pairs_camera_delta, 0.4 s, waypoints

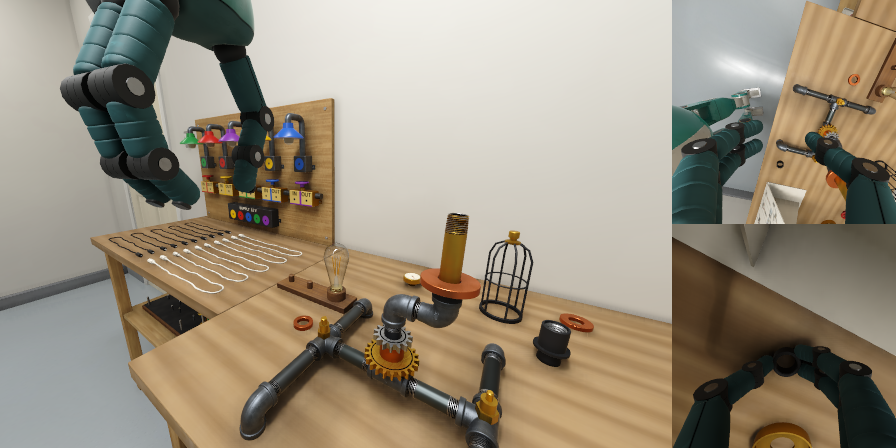R 623 278 110, 0 97 25, -100 -2 8, 22, tips 0 -19 145, 12 19 146, -12 22 146. L -87 -33 176, 1 97 26, 37 -24 90, 46, tips 0 32 145, 12 -31 146, -12 -31 146. Base. Head 14 15. Camera 315, 0 -97 -25

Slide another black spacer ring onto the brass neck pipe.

R: position x=-11 y=-26 z=+3 rotation rx=+0.0 ry=-4.4 rz=-1.2 grip=-15 thumb thumb_x=+0 thumb_y=+11 thumb_z=-4 index index_x=+0 index_y=-8 index_z=-2 middle middle_x=+0 middle_y=-10 middle_z=-3 | L: position x=+0 y=+0 z=+0 grip=+1 thumb thumb_x=+0 thumb_y=+1 thumb_z=+0 index index_x=+0 index_y=+0 index_z=+0 middle middle_x=+0 middle_y=+0 middle_z=+0 | base forward=+0 left=+0 turn_left=+0.0
